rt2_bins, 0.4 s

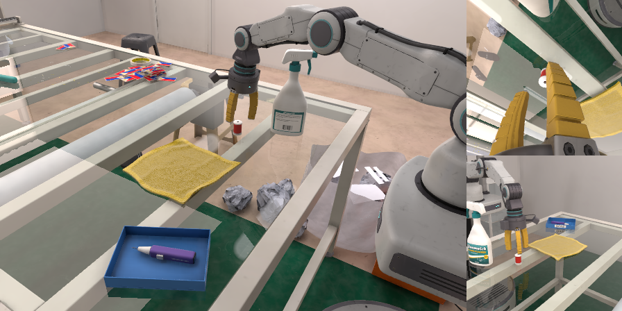R 650 -188 846, 11 -4 -99, -80 59 -11, 60. Camera 164 684 1338, 42 -73 -54, -86 -51 3

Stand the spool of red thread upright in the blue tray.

0 131 128 109 128 128 128 113
